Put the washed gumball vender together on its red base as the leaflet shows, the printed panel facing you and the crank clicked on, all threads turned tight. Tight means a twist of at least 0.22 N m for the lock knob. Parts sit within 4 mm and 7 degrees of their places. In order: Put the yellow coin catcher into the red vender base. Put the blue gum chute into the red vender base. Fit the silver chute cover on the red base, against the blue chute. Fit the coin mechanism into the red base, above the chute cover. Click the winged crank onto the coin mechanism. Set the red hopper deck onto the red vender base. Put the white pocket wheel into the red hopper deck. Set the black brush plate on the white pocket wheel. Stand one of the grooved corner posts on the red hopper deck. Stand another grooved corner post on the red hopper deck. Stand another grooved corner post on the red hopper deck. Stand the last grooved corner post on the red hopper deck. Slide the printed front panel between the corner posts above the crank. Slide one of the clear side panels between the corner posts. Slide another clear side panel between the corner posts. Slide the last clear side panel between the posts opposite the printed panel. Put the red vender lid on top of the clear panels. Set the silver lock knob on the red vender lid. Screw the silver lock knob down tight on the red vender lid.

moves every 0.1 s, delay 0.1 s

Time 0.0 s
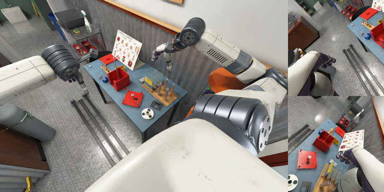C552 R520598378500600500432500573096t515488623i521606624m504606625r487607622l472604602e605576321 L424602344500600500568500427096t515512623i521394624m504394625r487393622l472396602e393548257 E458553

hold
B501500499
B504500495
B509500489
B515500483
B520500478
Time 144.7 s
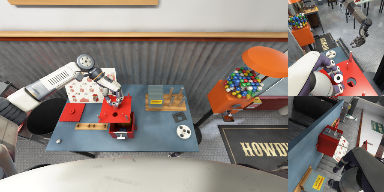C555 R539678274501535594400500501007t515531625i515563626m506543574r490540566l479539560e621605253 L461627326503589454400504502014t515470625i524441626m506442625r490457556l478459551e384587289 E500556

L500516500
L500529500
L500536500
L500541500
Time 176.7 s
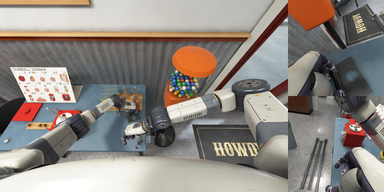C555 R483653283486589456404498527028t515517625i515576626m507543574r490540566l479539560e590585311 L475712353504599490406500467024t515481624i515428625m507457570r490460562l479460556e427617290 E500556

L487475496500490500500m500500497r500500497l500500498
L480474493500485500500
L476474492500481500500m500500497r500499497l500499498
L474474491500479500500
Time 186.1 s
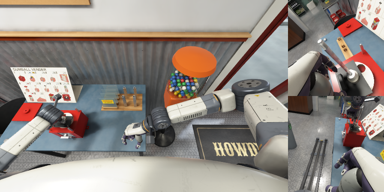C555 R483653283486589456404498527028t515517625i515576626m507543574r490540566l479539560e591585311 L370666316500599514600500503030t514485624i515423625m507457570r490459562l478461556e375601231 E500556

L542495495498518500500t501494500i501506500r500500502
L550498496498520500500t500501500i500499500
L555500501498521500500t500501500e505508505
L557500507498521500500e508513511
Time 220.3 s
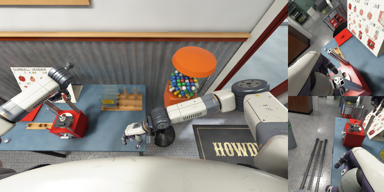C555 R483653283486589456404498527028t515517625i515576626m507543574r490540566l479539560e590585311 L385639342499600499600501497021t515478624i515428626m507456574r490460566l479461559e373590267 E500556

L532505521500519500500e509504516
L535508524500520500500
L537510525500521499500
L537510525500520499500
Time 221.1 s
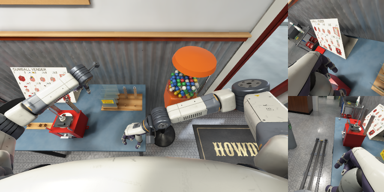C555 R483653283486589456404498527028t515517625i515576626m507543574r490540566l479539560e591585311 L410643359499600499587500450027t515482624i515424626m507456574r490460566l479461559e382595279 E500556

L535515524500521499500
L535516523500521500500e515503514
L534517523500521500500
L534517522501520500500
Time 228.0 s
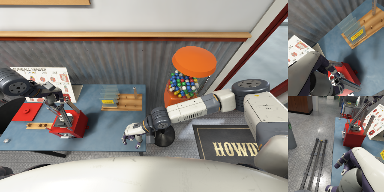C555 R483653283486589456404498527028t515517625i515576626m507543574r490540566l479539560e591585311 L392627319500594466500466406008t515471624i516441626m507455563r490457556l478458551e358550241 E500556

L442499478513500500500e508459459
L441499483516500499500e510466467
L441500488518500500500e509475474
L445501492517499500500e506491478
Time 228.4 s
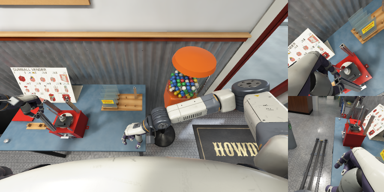C555 R483653283486589456404498527028t515517625i515576626m507543574r490540566l479539560e590585311 L371627311500598480500480402008t515471624i516441626m507455563r490457556l478458551e361535226 E500556

L458504496514499500500e503501483
L471508497509500500500e500509492
L485511498e499509497
L496510500
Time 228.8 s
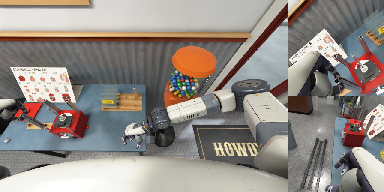C555 R483653283486589456404498527028t515517625i515576626m507543574r490540566l479539560e591585311 L353629309500600499501499400008t515471624i516441626m507455563r490457556l478458551e362533219 E500556

L501508500500500501500
hold
hold
hold
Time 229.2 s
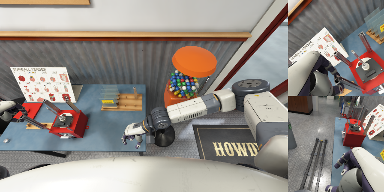C555 R483653283486589456404498527028t515517625i515576626m507543574r490540566l479539560e591585311 L352632309499600500501500400008t515471624i516441626m507455563r490457556l478458551e362534220 E500556

hold
L499501500501500499500
L499503501502499498500
hold
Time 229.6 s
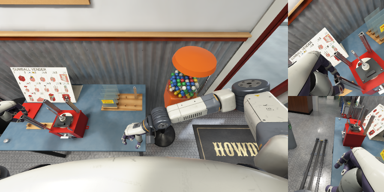C555 R483653283486589456404498527028t515517625i515576626m507543574r490540566l479539560e591585311 L352632309500600500500500400008t515471624i516441626m507455563r490457556l478458551e362535220 E500556

hold
hold
L500500500
L500501500
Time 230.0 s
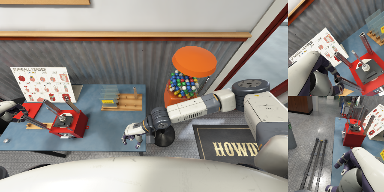C555 R483653283486589456404498527028t515517625i515576626m507543574r490540566l479539560e591585311 L352632309501600502501502400008t515471624i516441626m507455563r490457556l478458551e362536220 E500556

L500502499
L500503499
L500504499
L501505500
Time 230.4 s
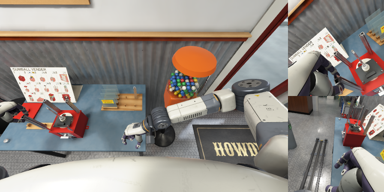C555 R483653283486589456404498527028t515517625i515576626m507543574r490540566l479539560e591585311 L352633309501600502501502400008t515471624i516441626m507455563r490457556l478458551e362536220 E500556

L500506500
L500506500
L500505500
L500504500
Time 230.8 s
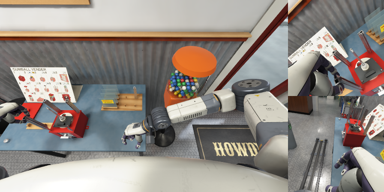C555 R483653283486589456404498527028t515517625i515576626m507543574r490540566l479539560e591585311 L352635309501600502501502400008t515471624i516441626m507455563r490457556l478458551e361537220 E500556

L500503499
hold
hold
hold
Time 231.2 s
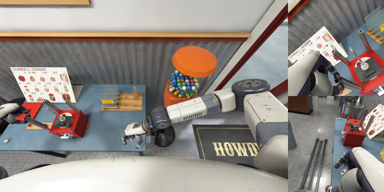C555 R483653283486589456404498527028t515517625i515576626m507543574r490540566l479539560e591585311 L352636309501600502501502400008t515471624i516441626m507455563r490457556l478458551e361537221 E500556

L500508500
L500516500
L500523500
L499523500
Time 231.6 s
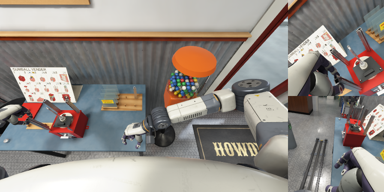C555 R483653283486589456404498527028t515517625i515576626m507543574r490540566l479539560e590585311 L352640309501600502501502400008t515471624i516441626m507455563r490457556l478458551e360539222 E500556

L500519500
L500512500
hold
hold
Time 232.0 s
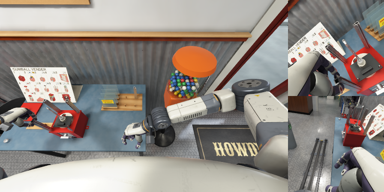C555 R483653283486589456404498527028t515517625i515576626m507543574r490540566l479539560e591585311 L352647309501600502501502400008t515471624i516441626m507455563r490457556l478458551e360543225 E500556

L500500500
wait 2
Lt501492498i501508497
Lt499500500i500501500
Lt500502500i500498500
Lt500504500i499496500
Lt500508500i499489500m500500502r500501502l500501501
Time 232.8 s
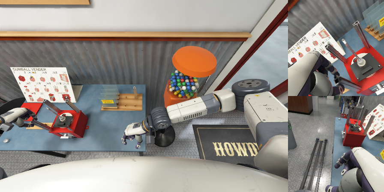C555 R483653283486589456404498527028t515517625i515576626m507543574r490540566l479539560e590585311 L352647309501600502501502400011t515473624i515439626m507455563r490457556l478458551e359543225 E500556

Li499489499m500500504r500503503l501503503
Lt500502500i500494499m500500505r500502506l500501504
Lm499500506r500501504l500501503
Lt500498500m499500506r500500503l501500506
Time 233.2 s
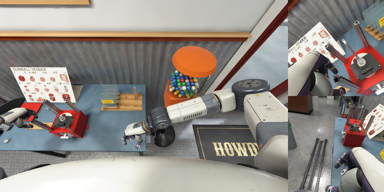C555 R483653283486589456404498527028t515517625i515576626m507543574r490540566l479539560e591585311 L352647309501600502501502400022t515479624i515429625m507455567r490460559l478460553e359543225 E500556

Lm500501504r500500502
Lm500501504r500500502
Lm500500502r500500502l500500501
Lm500500502r500500502
R500500499 L500499500r500500502
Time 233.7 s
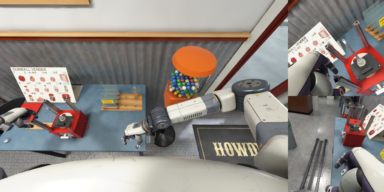C555 R483653283486589456404498527028t515517625i515576626m507543574r490540566l479539560e591585311 L352647309501600502501502400020t515477624i515429625m506456574r490460564l479461559e359543225 E500556

R500499493 L500494500
R500499484 L500488500
R500500473 L500481499
R500500467 L500476498
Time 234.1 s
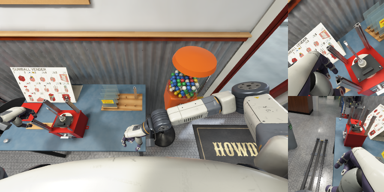C555 R483653279486589456404499527028t515517625i515576626m507543574r490540566l479539560e591587309 L352644309501600502501502400020t515477624i515429625m506456574r490460566l479461559e360542224 E500556

R500500469 L500476499
R500500477 L500482499
R500500487 L500491500
hold
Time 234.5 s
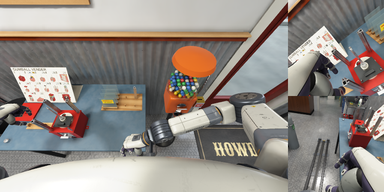C555 R483653269486589456404498527028t515517625i515576626m507543574r490540566l479539560e592595304 L352636308501600502501502400020t515477624i515429625m506456574r490460566l479461559e361538221 E500556

hold
hold
hold
B500502500
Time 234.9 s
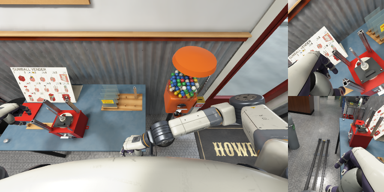C555 R483652268486589456404498527028t515517625i515576626m507543574r490540566l479539560e592596303 L352636308501600502501502400020t515477624i515429625m506456574r490460566l479461559e361537220 E500556

B501507500
B501516500
B500525500
B500534500
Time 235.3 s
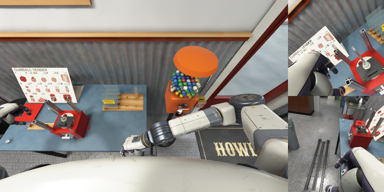C555 R482652268486588456404498527028t515517625i515576626m507543574r490540566l479539560e592596303 L352635308501600502501502400020t515477624i515429625m506456574r490460566l479461559e361537220 E500556

B500541499
B500548499
L499500500 B501554499
B501561500
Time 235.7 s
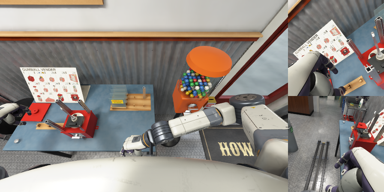C555 R483652268486589456404498527028t515517625i515576626m507543574r490540566l479539560e595596304 L352636308501600502501502400020t515477624i515429625m506456574r490460566l479461559e364537221 E500556

B500565500
B500570499
B501572499
B501574499
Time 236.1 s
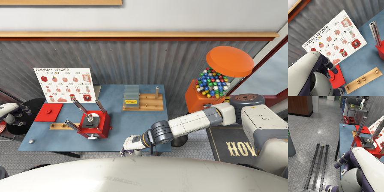C555 R483653268486589456404498527028t515517625i515576626m507543574r490540566l479539560e596596303 L352636308501600502501502400020t515477624i515429625m506456574r490460566l479461559e365537220 E500556

B500576500
B500575499
B501574499
B501571499
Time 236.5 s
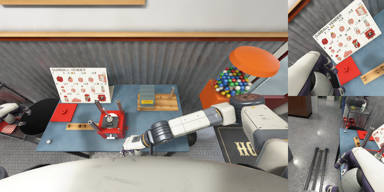C555 R483653268486589456404498527028t515517625i515576626m507543574r490540566l479539560e596596303 L352636308501600502501502400020t515477624i515429625m506456574r490460566l479461559e365537220 E500556

B500568500
B500565500
B500561499
B500554499
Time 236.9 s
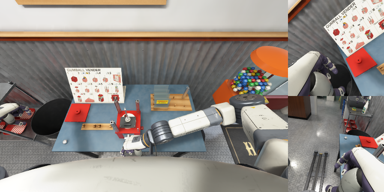C555 R483653268486589456404499527028t515517625i515576626m507543574r490540566l479539560e596596303 L352636308501600502501502400020t515477624i515429625m506456574r490460566l479461559e364537220 E500556

B500548499
B500540500
B500533500
B500524500
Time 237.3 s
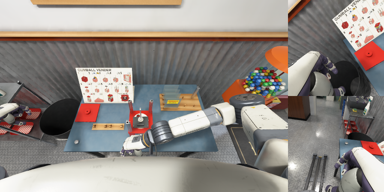C555 R483653268486589456404499527028t515517625i515576626m507543574r490540566l479539560e595596303 L353636308501600502501502400020t515477624i515429625m506456574r490460566l479461559e364537220 E500556

B500516500
hold
hold
hold
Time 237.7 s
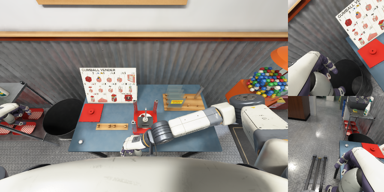C555 R483653268487589456404499527028t515517625i515576626m507543574r490540566l479539560e593596303 L353636308501600502501502400020t515477624i515429625m506456574r490460566l479461559e362537220 E500556

hold
hold
hold
R507501508501502499500t500501500 L509502499500503500500
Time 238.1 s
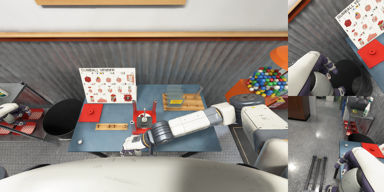C555 R483653268486589456404498527028t515517625i515576626m507543574r490540566l479539560e592596303 L352636308501600502501502400020t515477624i515429625m506456574r490460566l479461559e361537220 E500556

R518502517502505499500 L523503498500508500500
R532504529503509499500 L542504497500513500500
R540505535503511498500 L553505496500517500500
R544506540504512498500 L560507495500519500500
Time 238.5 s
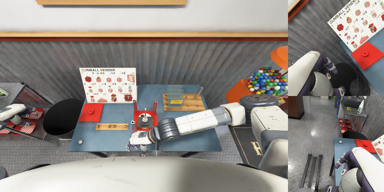C555 R491654276484590459406499534027t515518625i515576626m507543574r490540566l479539560e599593301 L363637308501600501490502401020t515477624i515429625m506456574r490460566l479461559e362537220 E500556

R544506542504513498500 L560508495500520500500
R543506542504513498500 L559508495499519500500
R544506543504513497500 L560508496499520500500
R544506543504513497500e525477482 L560508496500519500500
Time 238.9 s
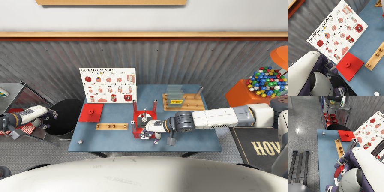C555 R507656292480592467413499550027t515518625i515576626m507543574r490540566l479539560e614585293 L385640306501600501465501406020t515477624i515429625m506456574r490460566l479461559e361537224 E500556

R545507543504513497500e522479483 L562508496500520500500
R544507542504513497500e518481485 L561507495500519500500
R544506542503513496500 L560507495500520500500
R544505543503513495500 L560508495500520500500
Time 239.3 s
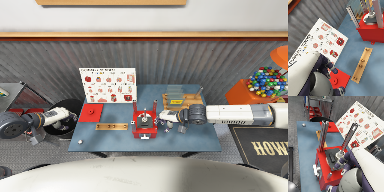C555 R524658309479595476423499564027t515518625i515576626m507543574r490540566l479539560e623576286 L408643304501600500442501419020t515477624i515429625m506456574r490460566l479461559e359543231 E500556

R543506542502512495500 L559508495499520500500
R543507542502512495500 L559508495499517500500
R544507543502513495500 L559507495500514500500
R544506543502513495500 L560508495500510500500
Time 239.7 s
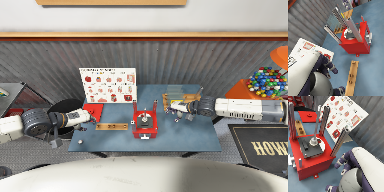C555 R541661326481597482435502576027t515518625i515576626m507543574r490540566l479539560e627571283 L431646303500600500423500436020t515477624i515429625m506456574r490460566l479461559e358554241 E500556

R543505543502513495500 L559507495500508500500
R544506543502513495500 L559507495500507500500
R544506543502513495500e498495505 L556507495500507500500e520545537
R544506543503513495500e497496508 L548506496500505500500e520537533
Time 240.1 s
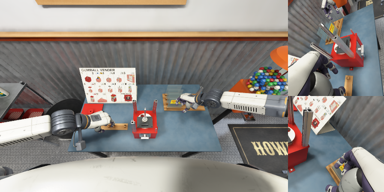C555 R558663343485598487449504586027t515518625i515576626m507543574r490540566l479539560e628568283 L454649301500600500417500445020t515477624i515429625m506456574r490460566l479461559e362571255 E500556

R543506543503513495500e495498509 L535504498500504500500
R544507543502513495500e494501509 L519502498
R544506542502512495500e492502512 L507501499
R544505543502513495500
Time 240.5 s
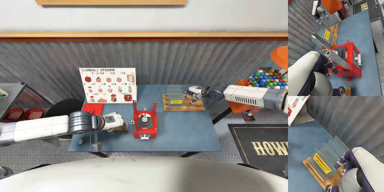C555 R574666360489599492465504594027t515518625i515576626m507543574r490540566l479539560e626567286 L466650300500600499414499449020t515477624i515429625m506456574r490460566l479461559e368582265 E500556

R543505542503513495500
R544506544503513495500
R544507543502513495500
R544507544502513495500
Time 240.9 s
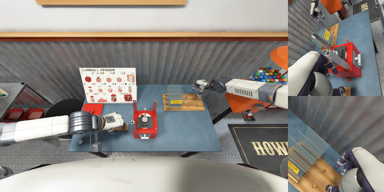C555 R591668376494600496481502598027t515518625i515576626m507543574r490540566l479539560e622569292 L466650300500600499414500449020t515477624i515429625m506456574r490460566l479461559e368583265 E500556

R542506541502512495500
R535505535502510496500
R526504526502508497500
R514503514
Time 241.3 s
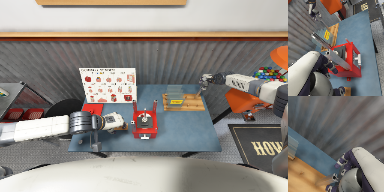C555 R606670391498600499497501600027t515518625i515576626m507543574r490540566l479539560e613576298 L466650300500600499414500449020t515477624i515429625m506456574r490460566l479461559e368583265 E500556

R506501506
R501501501500500499500
hold
hold
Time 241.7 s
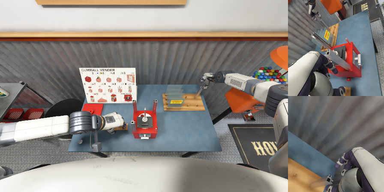C555 R608670394500600500499500600027t515518625i515576626m507543574r490540566l479539560e610578300 L466650300500600499414500449020t515477624i515429625m506456574r490460566l479461559e368583265 E500556

hold
hold
R500499500 L501499500
hold
hold
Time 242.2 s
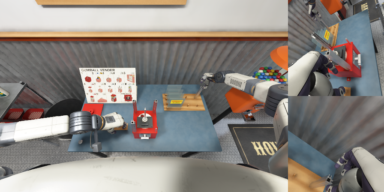C555 R608670394500600500499500600027t515518625i515576626m507543574r490540566l479539560e610578301 L466650300500600499414500449020t515477624i515429625m506456574r490460566l479461559e368583265 E500556

hold
R501506500
R502512500501500500500
R502519500
R501521500
